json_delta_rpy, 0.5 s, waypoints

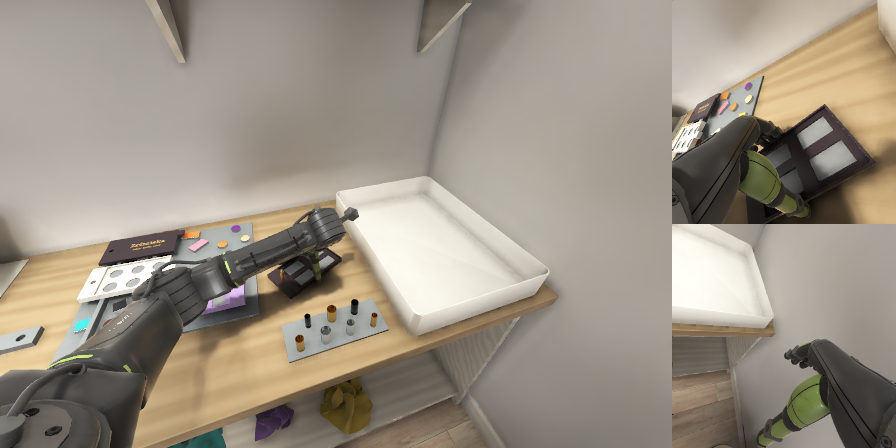R 379 -304 242, 0 0 -100, 100 0 0, 96, tips 15 -12 123, 21 106 124, 4 106 125, -13 107 122, -28 104 102. L 534 308 15, -1 0 -100, -36 -93 0, 91, tips 15 8 124, 21 -98 126, 4 -99 125, -12 -99 122, -27 -94 107. Base. Camera 102 33 546, 73 31 -61, 39 -92 0

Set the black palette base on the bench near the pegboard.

{"right": {"position": {"x": -0.2, "y": -0.1, "z": 0.2}}, "left": {"position": {"x": 0.1, "y": 0.0, "z": -0.4}, "rotation": {"roll": 0.1, "pitch": -0.2, "yaw": 0.0}, "grip": 1.00, "thumb": {"thumb_x": 0.3, "thumb_y": 4.3, "thumb_z": -1.0}, "index": {"index_x": 0.3, "index_y": -3.7, "index_z": -0.4}, "middle": {"middle_x": 0.0, "middle_y": -4.6, "middle_z": 0.1}, "ring": {"ring_x": 0.0, "ring_y": -4.2, "ring_z": -0.2}, "little": {"little_x": -0.1, "little_y": -3.8, "little_z": -1.6}}, "base": {"forward": -0.1, "left": 0.0, "turn_left": 0.0}}
